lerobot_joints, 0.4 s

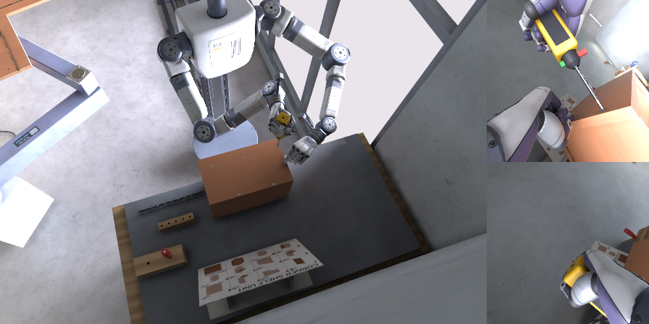R joints 52 1 -61 103 -52 -96 143, 608 21 415, 96 27 10, 25 -95 18, 0, tips 24 50 100, 19 49 118, 6 30 85, -8 26 86, -22 38 100. L joints 71 36 -86 78 1 31 76, 635 1 224, 20 -76 -62, -24 57 -78, 0, tips 21 -44 80, 17 -51 125, 6 -44 74, -10 -40 66, -23 -38 59. Torso joints 772. Base. Camera 1052 -410 1412, -38 20 -90, 46 89 0
{"right_j1.pos": 52.5, "right_j2.pos": 0.9, "right_j3.pos": -61.3, "right_j4.pos": 103.1, "right_j5.pos": -52.2, "right_j6.pos": -96.4, "right_j7.pos": 142.7, "right_grip.pos": 0, "right_thumb_x.pos": 24.0, "right_thumb_y.pos": 50.1, "right_thumb_z.pos": 100.5, "right_index_x.pos": 19.4, "right_index_y.pos": 48.9, "right_index_z.pos": 118.2, "right_middle_x.pos": 5.7, "right_middle_y.pos": 29.9, "right_middle_z.pos": 85.2, "right_ring_x.pos": -8.2, "right_ring_y.pos": 25.8, "right_ring_z.pos": 85.6, "right_little_x.pos": -21.8, "right_little_y.pos": 37.6, "right_little_z.pos": 99.9, "left_j1.pos": 71.2, "left_j2.pos": 36.3, "left_j3.pos": -86.1, "left_j4.pos": 77.9, "left_j5.pos": 1.4, "left_j6.pos": 31.1, "left_j7.pos": 76.4, "left_grip.pos": 0, "left_thumb_x.pos": 21.4, "left_thumb_y.pos": -44.4, "left_thumb_z.pos": 80.3, "left_index_x.pos": 16.7, "left_index_y.pos": -50.5, "left_index_z.pos": 125.2, "left_middle_x.pos": 5.9, "left_middle_y.pos": -43.5, "left_middle_z.pos": 74.1, "left_ring_x.pos": -9.7, "left_ring_y.pos": -40.2, "left_ring_z.pos": 65.8, "left_little_x.pos": -22.5, "left_little_y.pos": -38.3, "left_little_z.pos": 59.4, "t1.pos": 772.3, "forward.pos": 0.0, "left.pos": 0.0, "turn_left.pos": 0.0}

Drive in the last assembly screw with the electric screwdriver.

{"right_j1.pos": 52.0, "right_j2.pos": 0.2, "right_j3.pos": -61.6, "right_j4.pos": 101.2, "right_j5.pos": -53.6, "right_j6.pos": -97.8, "right_j7.pos": 143.1, "right_grip.pos": 0, "right_thumb_x.pos": 25.9, "right_thumb_y.pos": 77.5, "right_thumb_z.pos": 78.6, "right_index_x.pos": 19.6, "right_index_y.pos": 35.5, "right_index_z.pos": 111.4, "right_middle_x.pos": 6.0, "right_middle_y.pos": 28.9, "right_middle_z.pos": 76.0, "right_ring_x.pos": -7.3, "right_ring_y.pos": 19.8, "right_ring_z.pos": 72.9, "right_little_x.pos": -18.7, "right_little_y.pos": 34.1, "right_little_z.pos": 96.9, "left_j1.pos": 71.0, "left_j2.pos": 35.8, "left_j3.pos": -86.3, "left_j4.pos": 77.2, "left_j5.pos": 1.3, "left_j6.pos": 31.1, "left_j7.pos": 76.4, "left_grip.pos": 0, "left_thumb_x.pos": 21.3, "left_thumb_y.pos": -44.5, "left_thumb_z.pos": 80.4, "left_index_x.pos": 15.8, "left_index_y.pos": -50.9, "left_index_z.pos": 124.4, "left_middle_x.pos": 5.9, "left_middle_y.pos": -43.5, "left_middle_z.pos": 74.2, "left_ring_x.pos": -9.7, "left_ring_y.pos": -40.7, "left_ring_z.pos": 66.6, "left_little_x.pos": -22.1, "left_little_y.pos": -38.8, "left_little_z.pos": 59.8, "t1.pos": 771.6, "forward.pos": -0.1, "left.pos": -0.1, "turn_left.pos": 0.0}
